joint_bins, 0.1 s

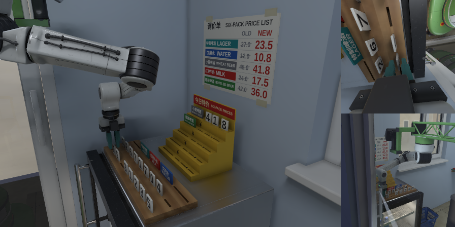R joints 22 79 -115 108 -110 70 -1, 638 202 62, 0 0 -100, -100 -6 0, 21. Torso joints 577. Base. Camera 490 -752 492, 37 88 -30, 92 -40 -1

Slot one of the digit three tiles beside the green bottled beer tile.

128 127 127 127 127 127 128 0 128 128 128 128
